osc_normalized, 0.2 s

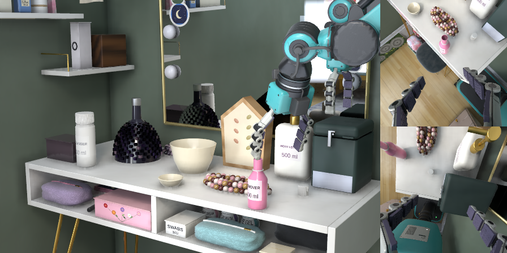R 481 -114 220, 0 0 -100, 0 -100 0, 116. L 498 211 176, 30 -25 -92, -51 -86 7, 96. Camera -12 1271 447, 56 -81 -19, -82 -57 -1

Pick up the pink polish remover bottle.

[0.001, -0.001, -0.002, 0.000, 0.000, 0.000, -1.00, 0.143, -0.103, -0.100, -0.079, -0.143, -0.202, -0.65]
